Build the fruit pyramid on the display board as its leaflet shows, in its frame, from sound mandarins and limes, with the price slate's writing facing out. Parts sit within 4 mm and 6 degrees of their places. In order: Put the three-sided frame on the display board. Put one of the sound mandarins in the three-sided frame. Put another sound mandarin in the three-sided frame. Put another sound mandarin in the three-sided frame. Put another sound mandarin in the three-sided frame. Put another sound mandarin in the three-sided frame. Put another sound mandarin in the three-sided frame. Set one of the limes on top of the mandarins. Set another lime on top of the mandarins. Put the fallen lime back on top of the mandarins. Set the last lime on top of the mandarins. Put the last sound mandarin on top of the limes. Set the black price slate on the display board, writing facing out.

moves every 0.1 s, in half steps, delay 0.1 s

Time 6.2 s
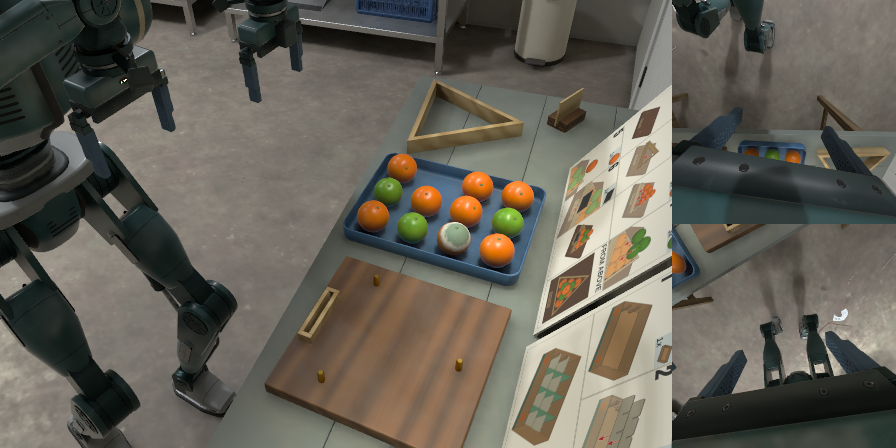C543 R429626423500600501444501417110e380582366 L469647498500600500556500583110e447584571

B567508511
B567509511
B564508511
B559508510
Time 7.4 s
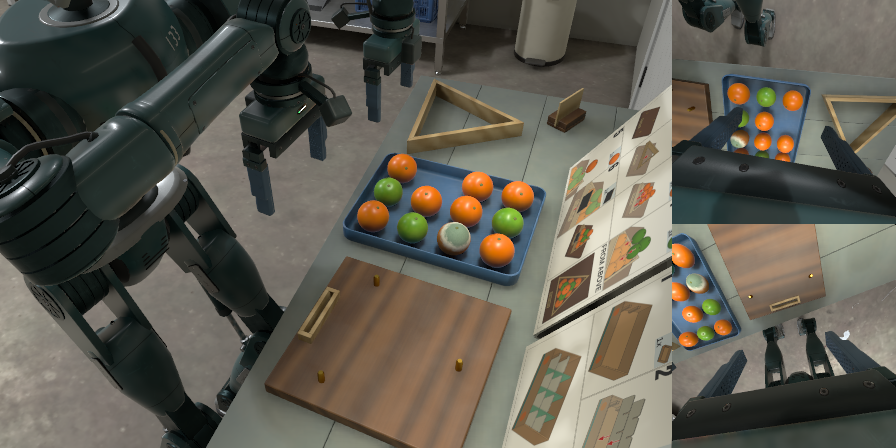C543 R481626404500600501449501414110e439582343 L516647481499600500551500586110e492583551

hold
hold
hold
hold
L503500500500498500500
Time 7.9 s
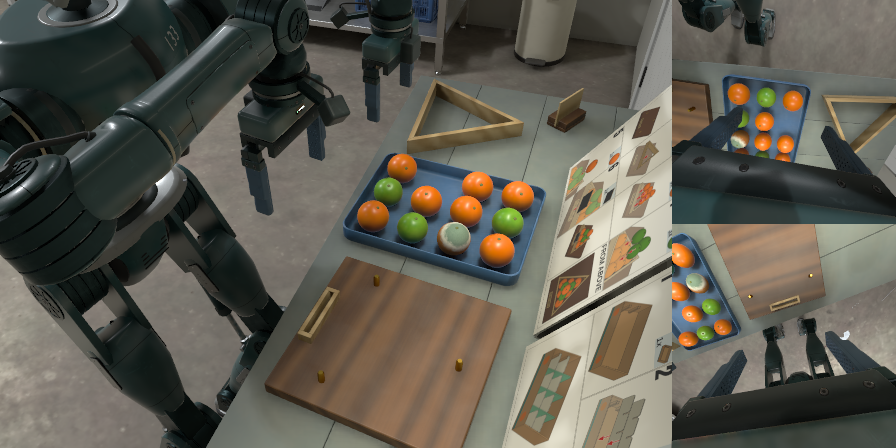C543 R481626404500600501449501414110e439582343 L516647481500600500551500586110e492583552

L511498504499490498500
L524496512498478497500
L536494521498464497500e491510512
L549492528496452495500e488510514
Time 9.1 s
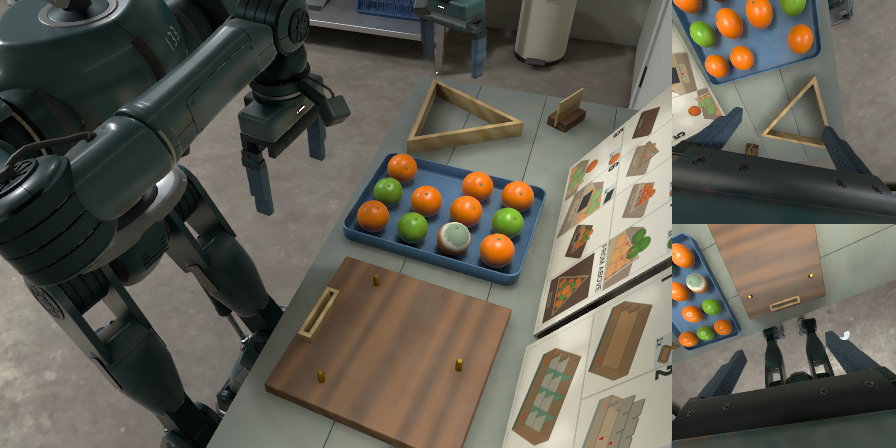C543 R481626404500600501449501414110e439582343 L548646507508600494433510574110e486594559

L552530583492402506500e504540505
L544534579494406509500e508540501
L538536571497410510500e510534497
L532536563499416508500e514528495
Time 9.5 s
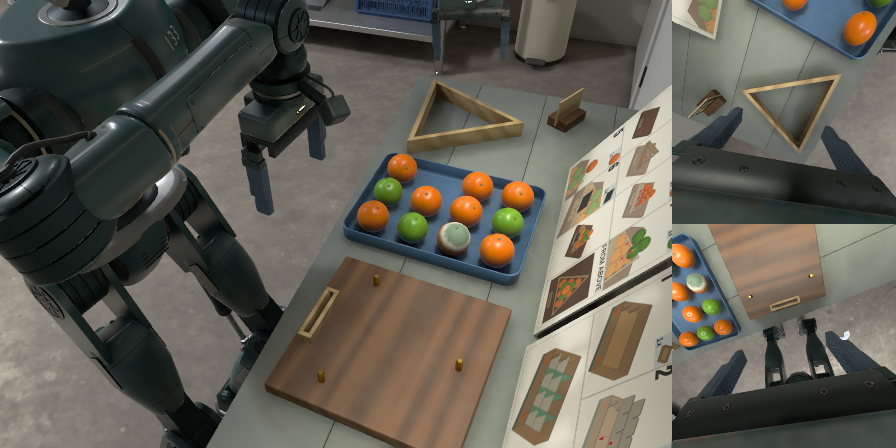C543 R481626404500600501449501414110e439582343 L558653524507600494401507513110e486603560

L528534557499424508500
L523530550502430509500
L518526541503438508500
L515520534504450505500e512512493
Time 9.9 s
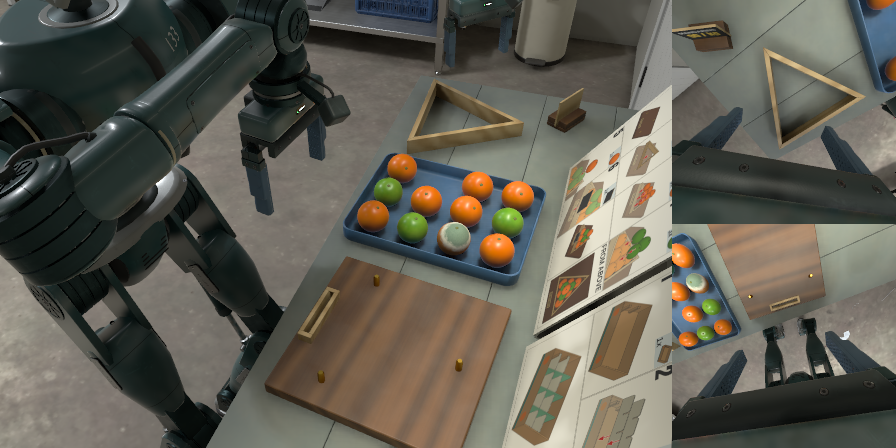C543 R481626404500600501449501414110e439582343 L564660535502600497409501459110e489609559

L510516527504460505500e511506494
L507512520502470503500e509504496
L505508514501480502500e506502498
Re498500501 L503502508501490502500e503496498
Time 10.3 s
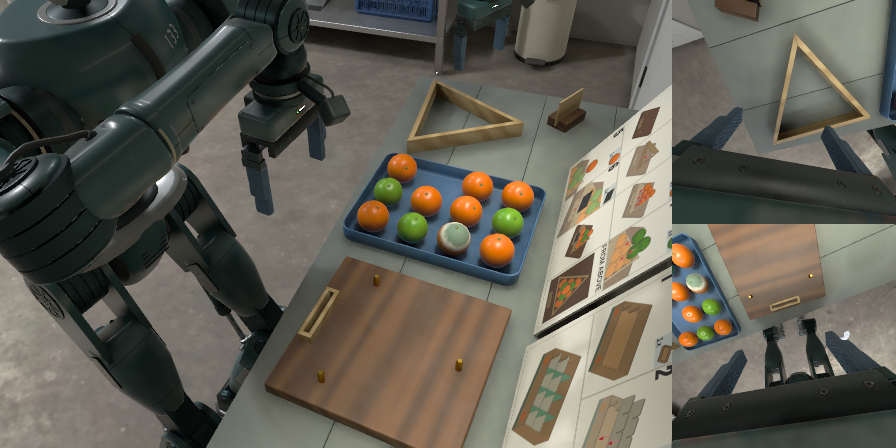C543 R481626404500600501449501414110e439581343 L566663541500600499423500436110e492611557

L501500502
L500498500502500499500
hold
L500500500
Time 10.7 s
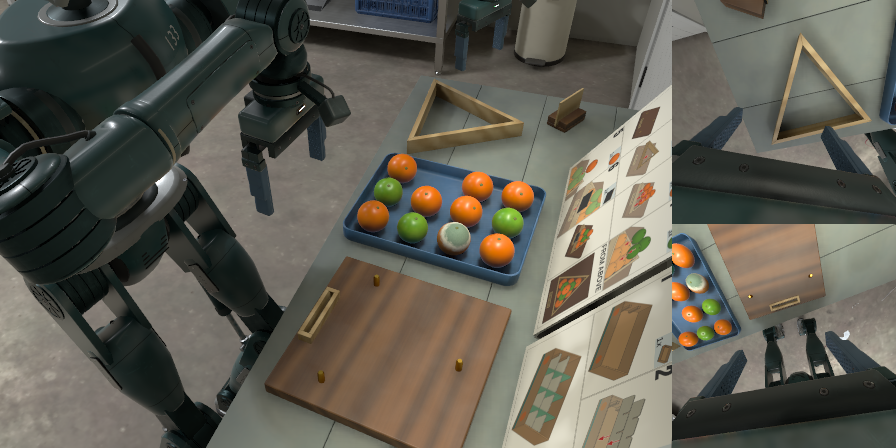C543 R481626404500600501449501414110e439581343 L566663541500600500425500434110e492610557

R495500496 L502508499500500500460
R480502487 L502522499500500500460
R460502477 L500538500500500500460
R441502464 L498552501
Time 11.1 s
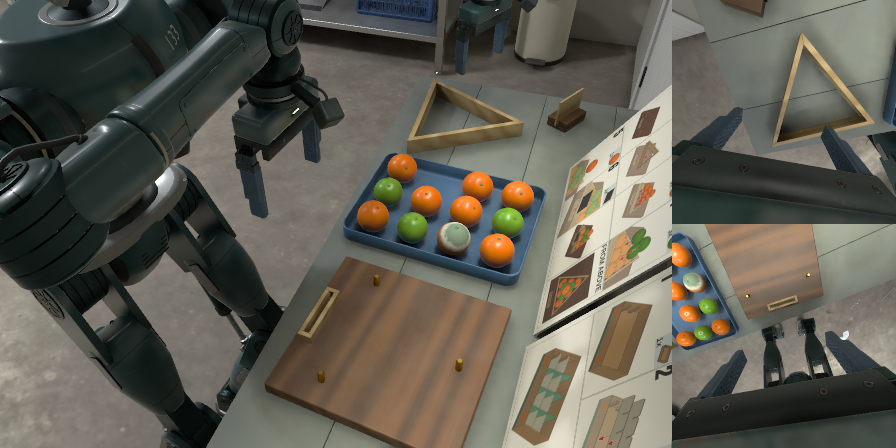C543 R478626402500600501449501414110e437582342 L566666541500600500425500434110e492611557

R428502457 L501554502
R420504453 L502540499499500498460
R416504451 L500522500499500498460
R414504449 L498510501500500500460
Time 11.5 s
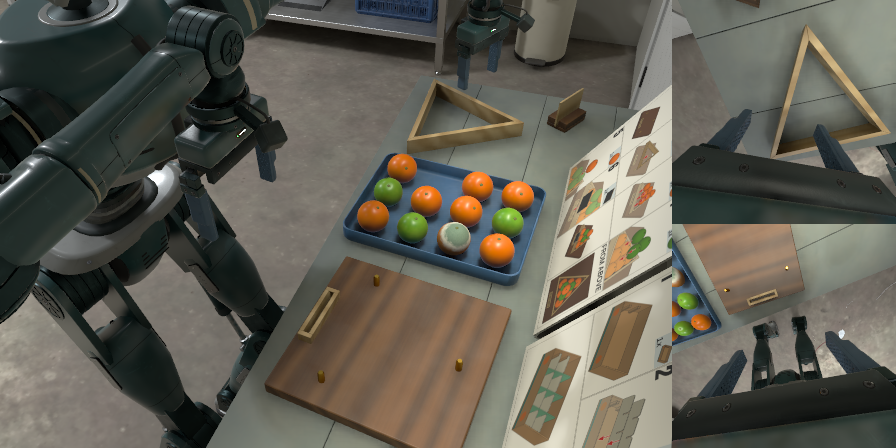C543 R463627393500600501449501414110e425584332 L566675541500600500425500434082e493612556

R417504450e410516460 L500502500500500500467
R420504453e406516465
R430502460e415516474
R447500470e435512484
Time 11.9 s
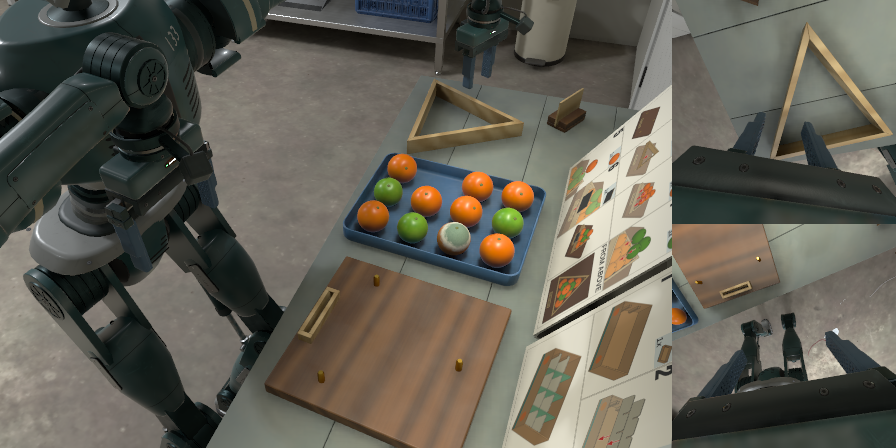C543 R445627383501600501449501414110e406587323 L566676541500600500425500434046e492612556

R467500480
R486500491
L500502500
hold
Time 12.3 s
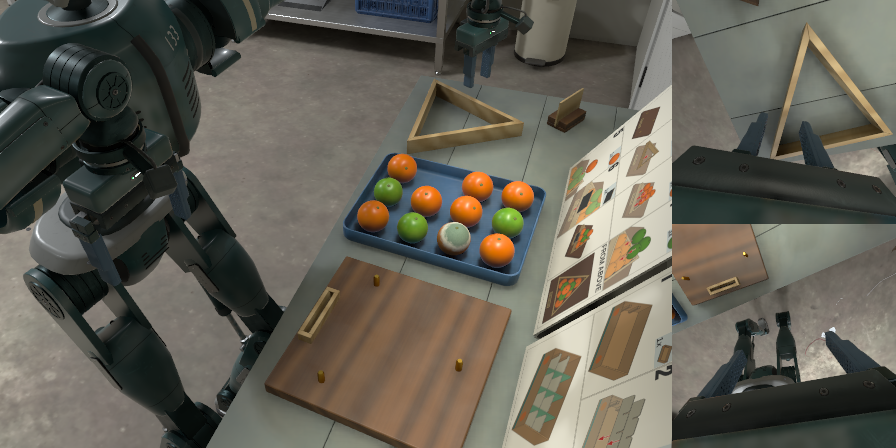C543 R439628380500600501449501414110e396589321 L566676541500600500425500434045e492612556

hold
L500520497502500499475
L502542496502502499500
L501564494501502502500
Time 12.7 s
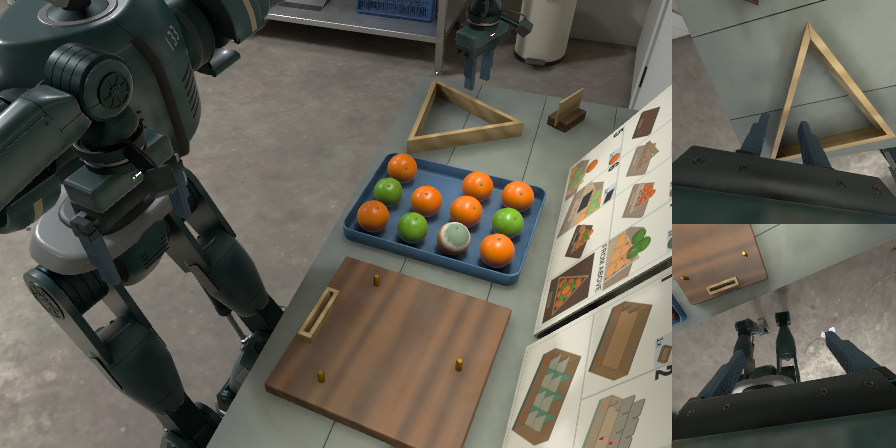C543 R439628380500600501449501414110e397589321 L566679541501600500425501434036e492612556

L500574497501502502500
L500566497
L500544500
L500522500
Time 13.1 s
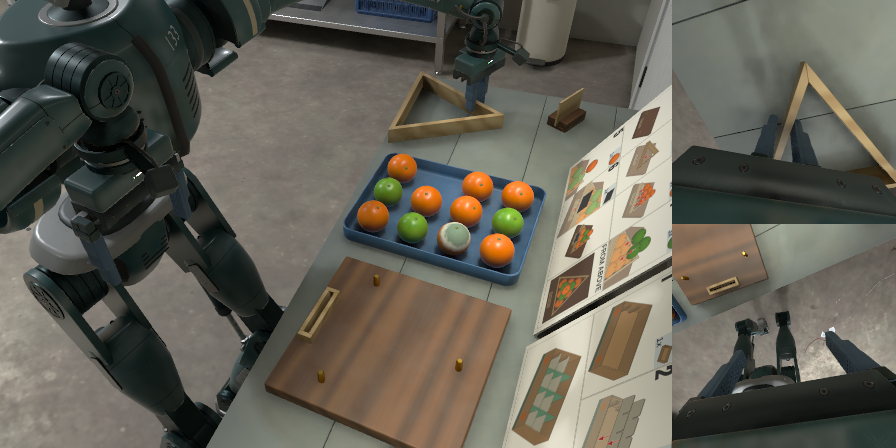C543 R439628380500600501449501414110e397589321 L566692540500600501424500435020e495617554

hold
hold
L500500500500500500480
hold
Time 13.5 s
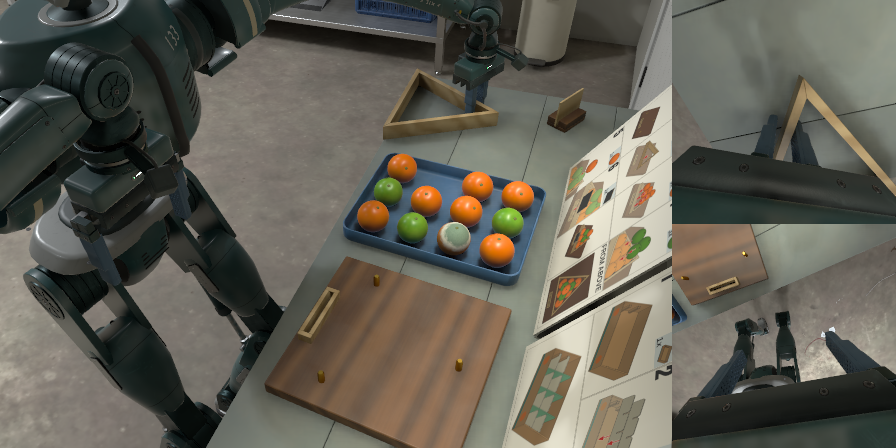C543 R439628380500600501449501414110e397589321 L566694540500600501424500435020e495618554

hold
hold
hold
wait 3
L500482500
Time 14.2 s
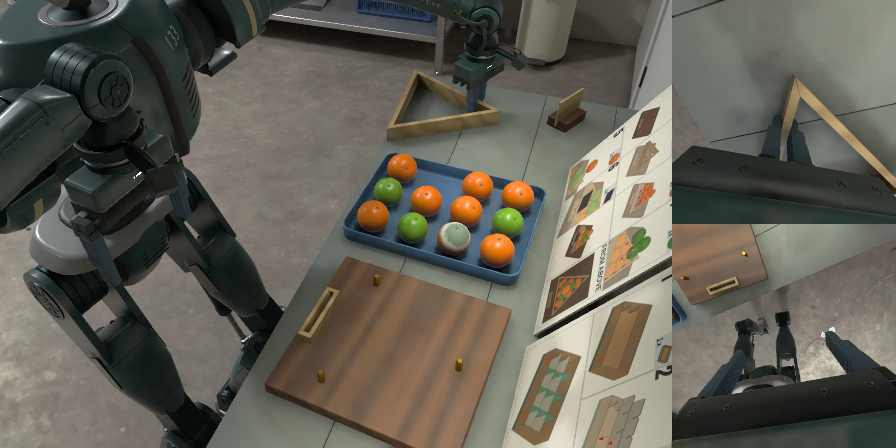C543 R439628380500600501449501414110e397589321 L566694540500600500424500435009e495618554

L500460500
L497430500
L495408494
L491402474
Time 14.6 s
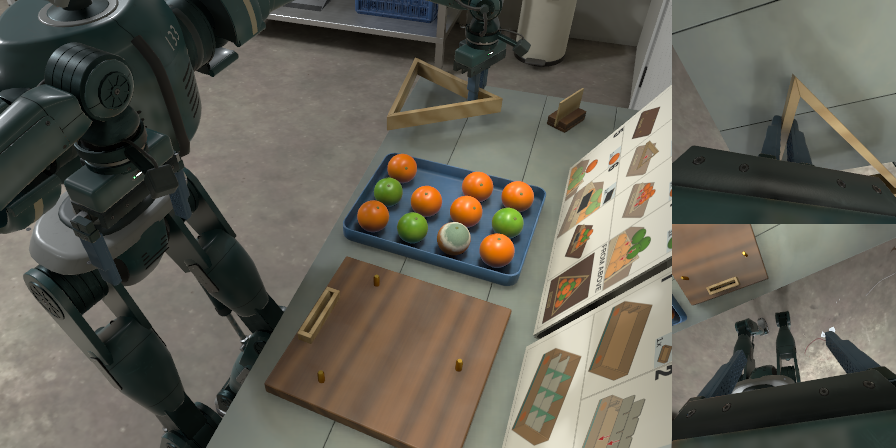C543 R439628380500600501449501414110e397589321 L566687540500600501424501435009e494615555

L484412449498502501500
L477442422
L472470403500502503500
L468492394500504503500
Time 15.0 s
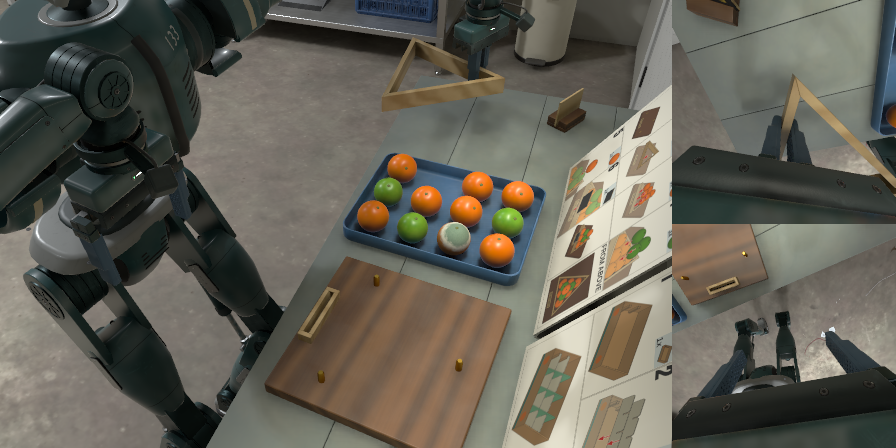C543 R439628380500600501449501414110e397589321 L562668528501600500424501435009e492611557

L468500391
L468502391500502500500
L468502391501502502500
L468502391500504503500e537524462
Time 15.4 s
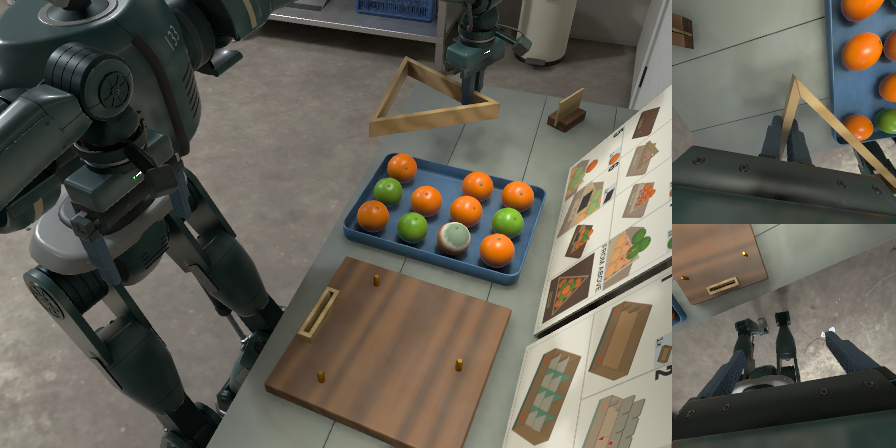C543 R439627380500600501449501414110e397589321 L556668505501600501423501437009e496615553

L468502391
L468500391
L468502394501504502500
L469502393
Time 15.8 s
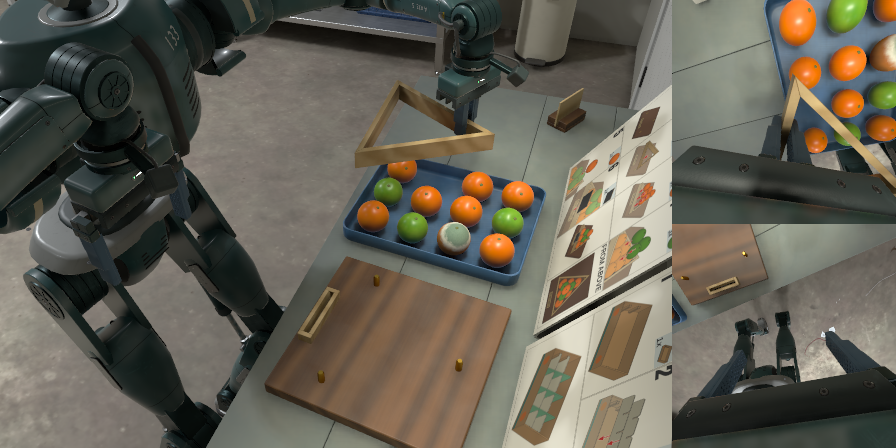C543 R439628380500600501449501414110e397589321 L549668482500600500422500438009e504621544

L468502391
L468502391498502501500
L468500391498504501500
L468500391
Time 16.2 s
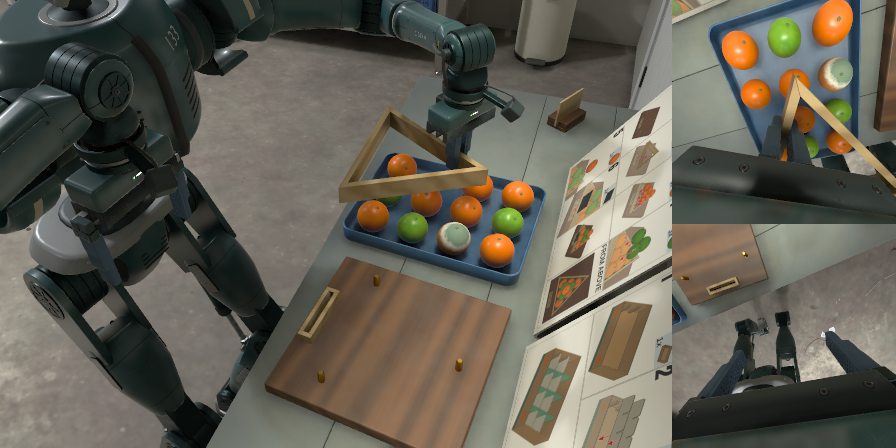C543 R439628380500600501449501414110e397589321 L542668459500600500420500439009e513627529

L469502393500502500500e531498414
L468502394500504500500e528488411
L468500394e523486410
L468500391e516488405
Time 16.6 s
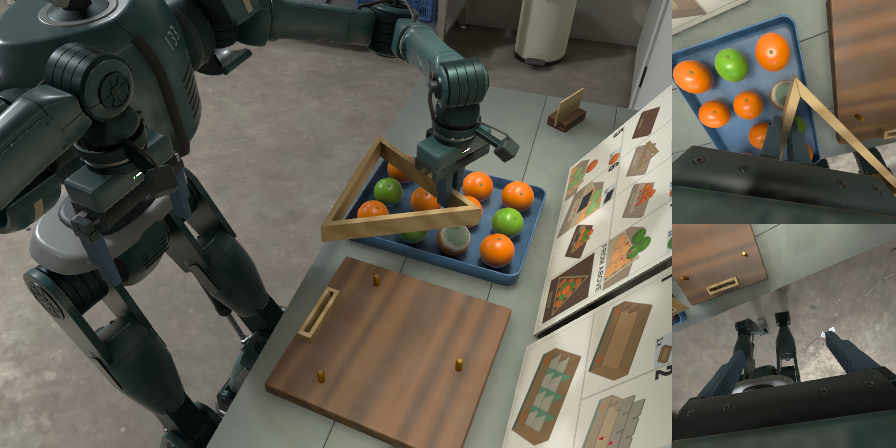C543 R439628380500600501449501414110e397589321 L537669439500600501419501441009e519628511

L468500391500502500500e510490403
L468500391500504500500
L469500393
L472500399498502501500
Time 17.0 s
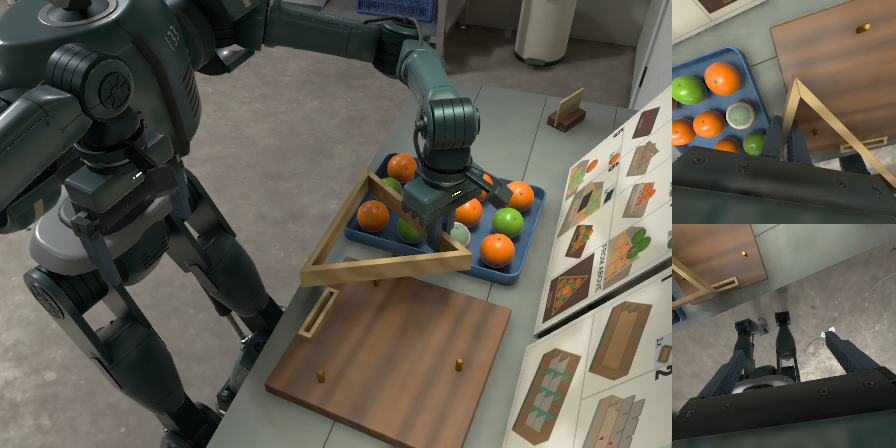C543 R439628380500600501449501414110e397589321 L529669414500600501418501443009e521626490

L473500408
L480498433497502500500
L487500460
R500500500 L495500484
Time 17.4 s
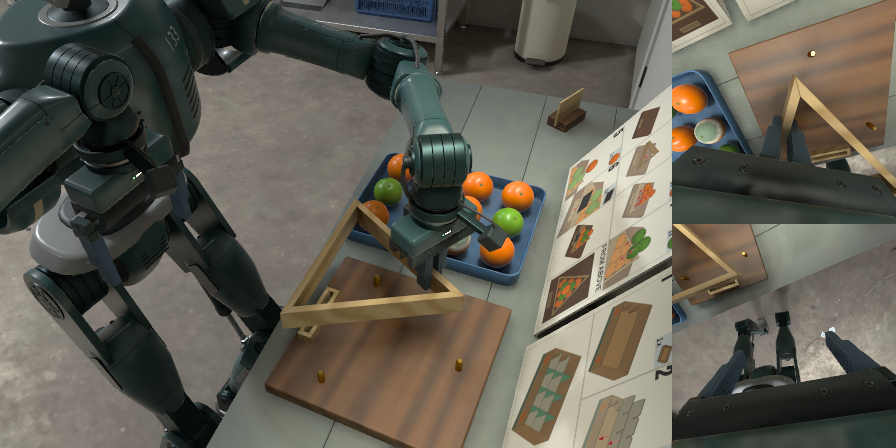C543 R439628380500600501449501414110e397589321 L524669397500600500417500444009e518625472

L498500494
hold
hold
L500498500
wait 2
L506508488
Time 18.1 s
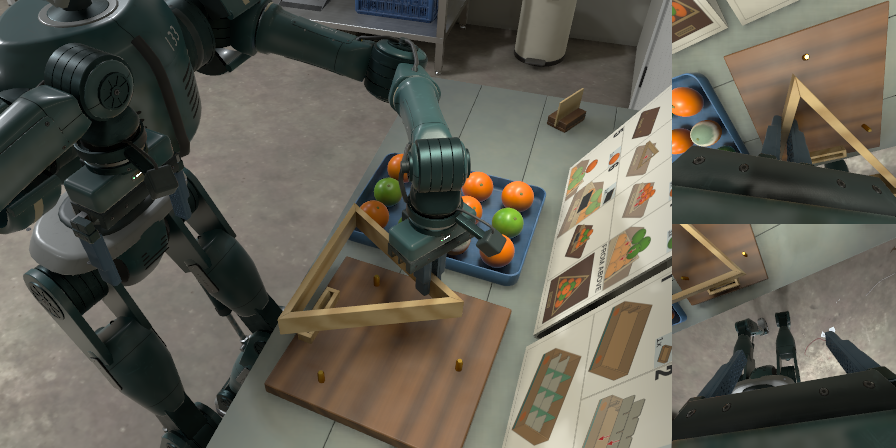C543 R439628380500600501449501414110e397590321 L523669395500600500417500444009e518625470

L515518476
L521528462501502502500
L526532455
L523528458
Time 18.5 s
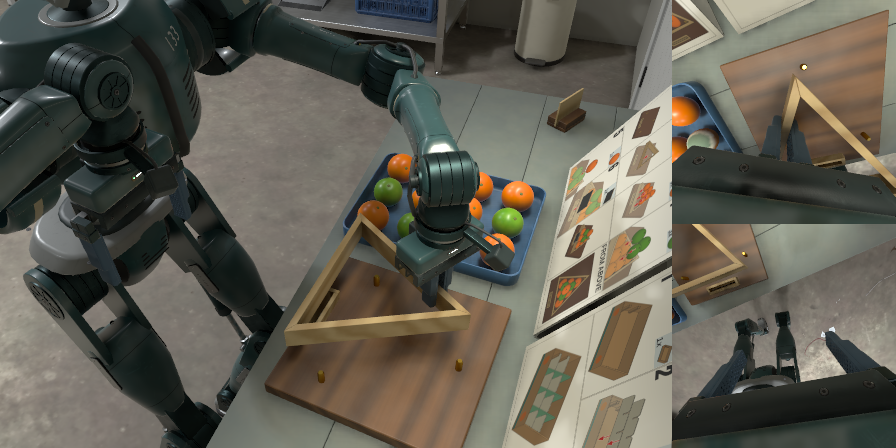C543 R439628380500600501449501414110e397590321 L526673391499600500417500444009e516625465

L517520470
L510510483
L505504494
hold
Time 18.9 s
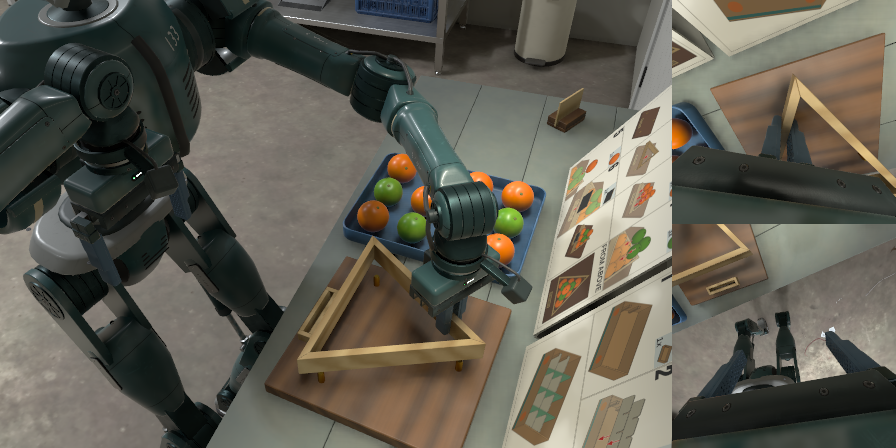C543 R439628380500600501449501414110e397590321 L530678384499600501417500445009e512625457

L500500500500502500500
hold
hold
hold
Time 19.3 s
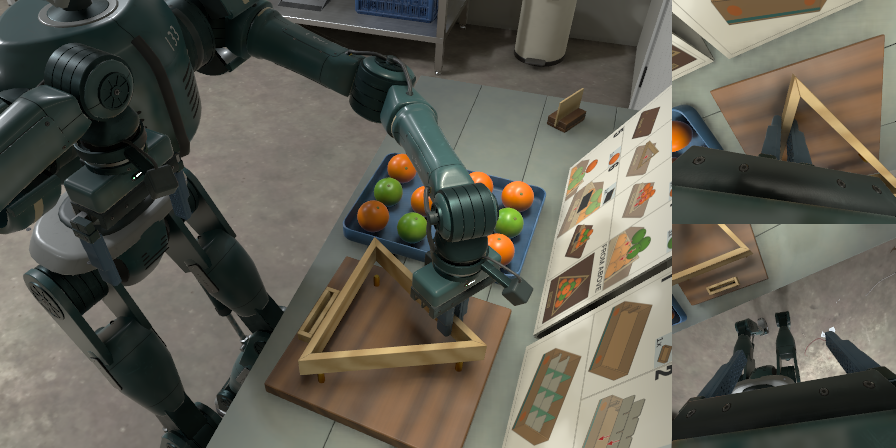C543 R439628380500600501449501414110e397590321 L530678384500600500416500445009e512625457

hold
L498498501
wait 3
L501514502
L500528503500498500500
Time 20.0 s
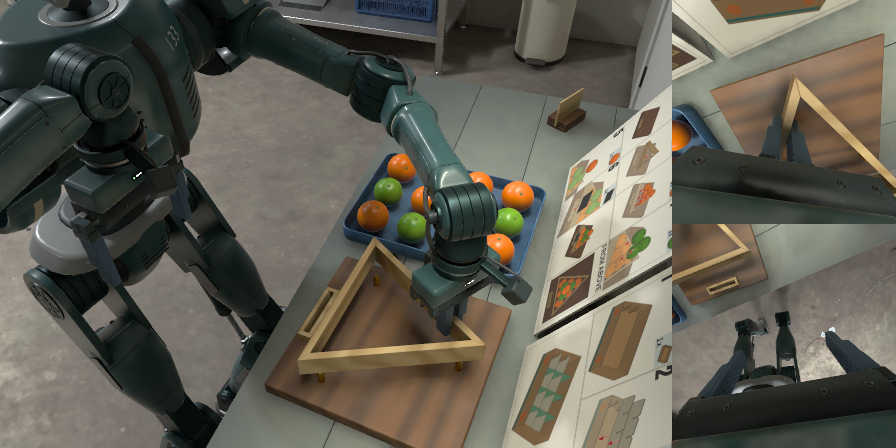C543 R439628380500600501449501414110e397590321 L530678384500600500416500445009e512625457

L500530503
L500524500
L500520500
L500520500
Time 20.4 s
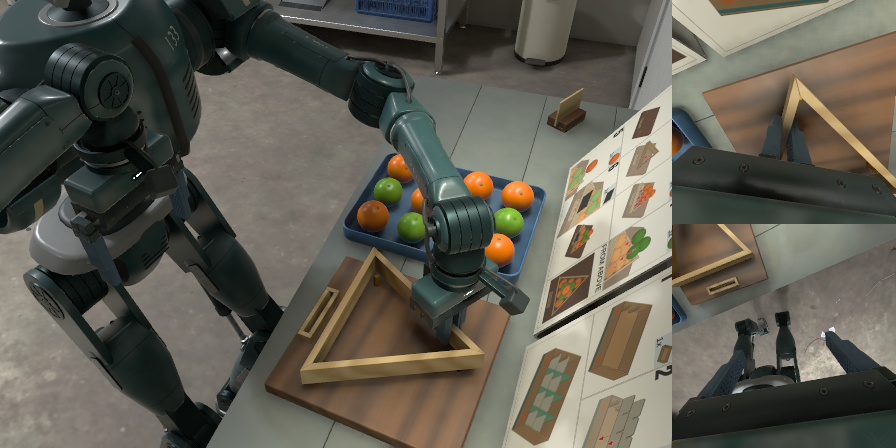C543 R439628380500600501449501414110e397590321 L530683384500600500417500445009e511627457

L500520500
L498518501
L498510501
hold
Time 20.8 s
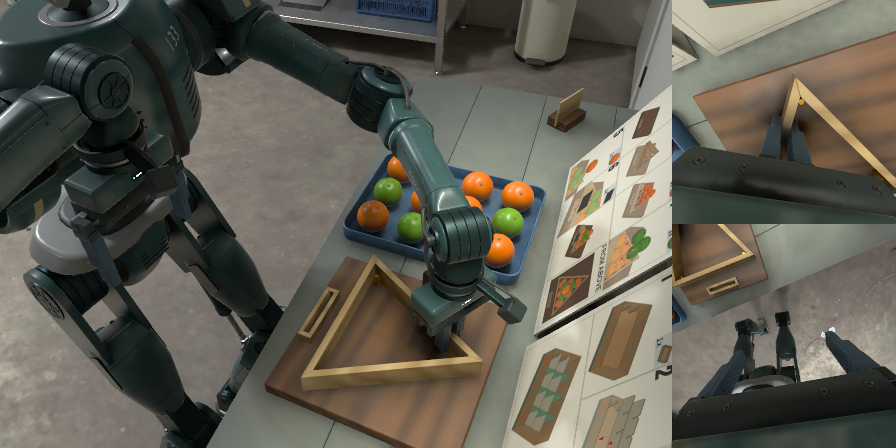C543 R439628380500600501449501414110e397590321 L530688384500600500417500445009e511629457

hold
L500500500500500500514
hold
hold
hold
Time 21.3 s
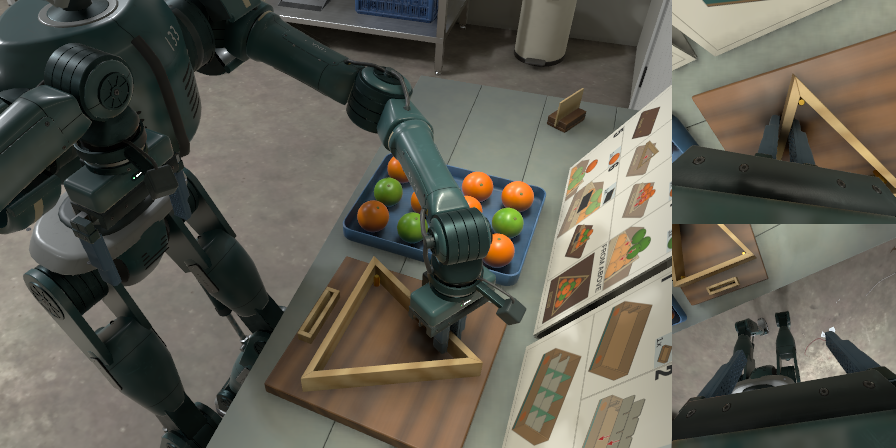C543 R439628380500600501449501414110e397590321 L530688384500600500417500445019e511629457

hold
hold
L500478500
L501456504
L501430522
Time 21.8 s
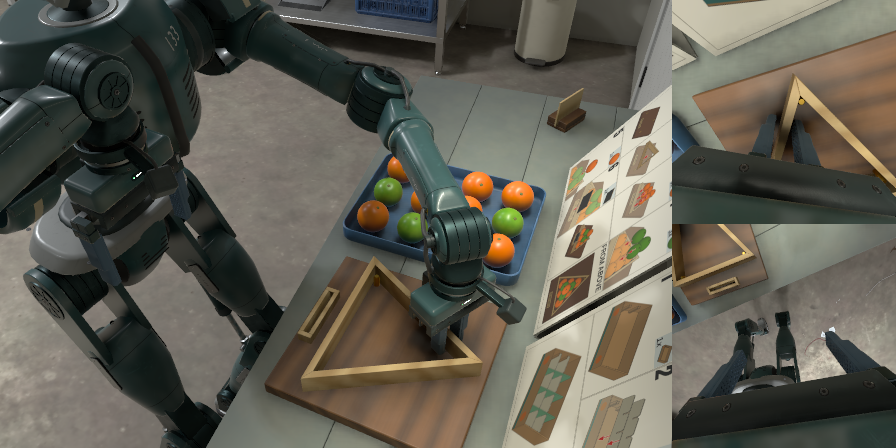C543 R439628380500600501449501414110e397590321 L530687384500600500417500445023e511629457

L500420543501502502540
L501428572501502502540
L504448595501502502540
L505472609501504502540
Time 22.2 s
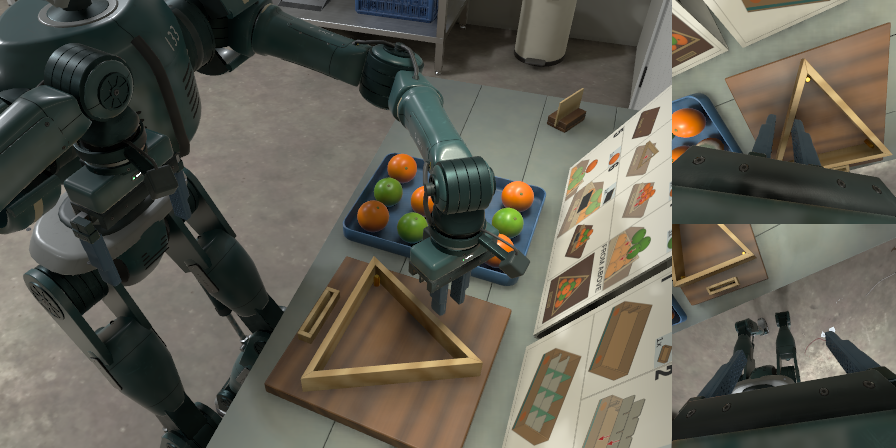C543 R439628380500600501449501414110e397590321 L530671392500600500416500445023e517624466

L504486615501504502540
L502496616501502502540e511516614
L503498618501502502535
L503500618
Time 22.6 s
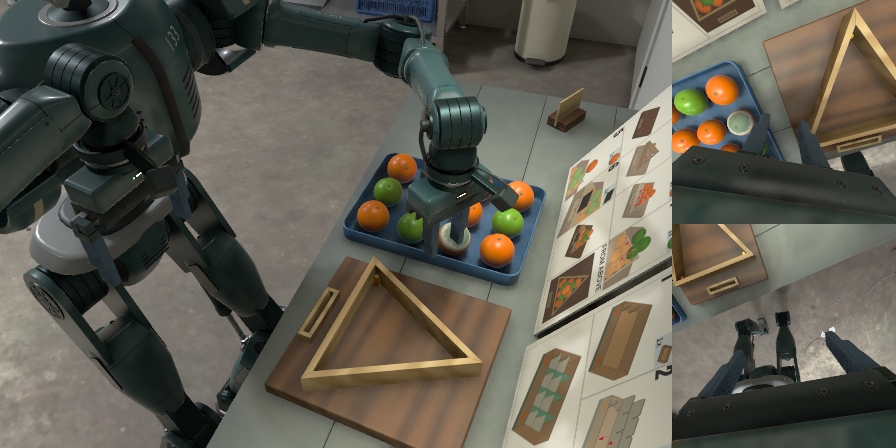C543 R439628380500600501449501414110e397590321 L531667416500600500415500447043e522625490

L503498618501502502500
L503502618501504502500
L504506615
L505518606
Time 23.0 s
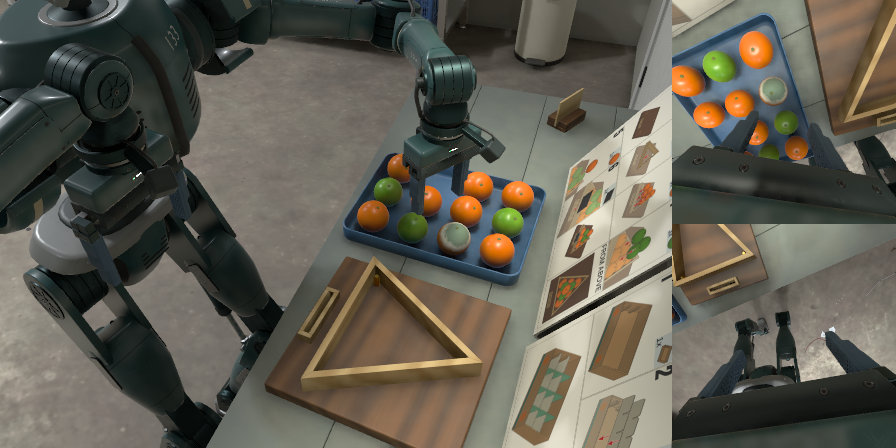C543 R439628380500600501449501414110e397590321 L532667440500600500414500449069e519625514

L504530595500502500500
L503534560
L502532526
L501522504501500502500
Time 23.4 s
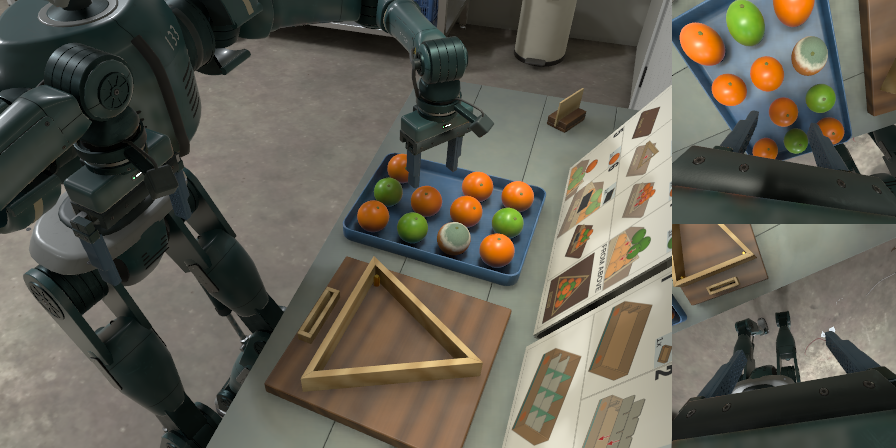C543 R439628380500600501449501414110e397590321 L533671458500600500413500450069e512624532

L500510500
hold
L498500501
hold
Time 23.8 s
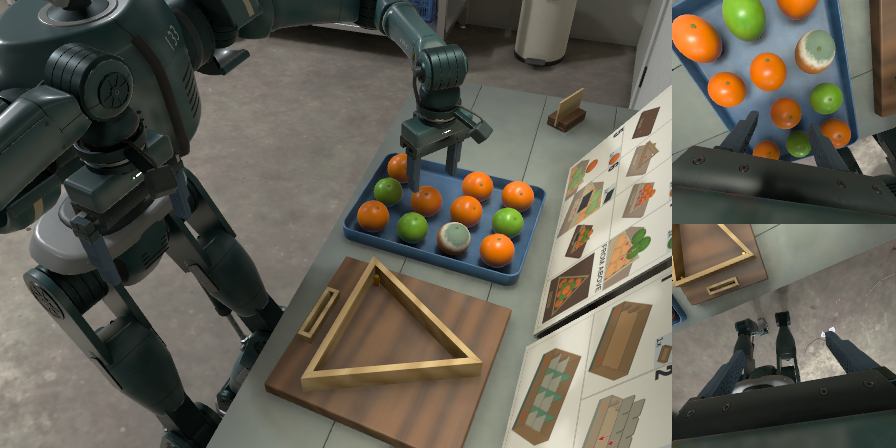C543 R439628380500600501449501414110e397589321 L533674460500600500413500450069e512624532

hold
hold
L497516502500500500494
L492532503
L491548504
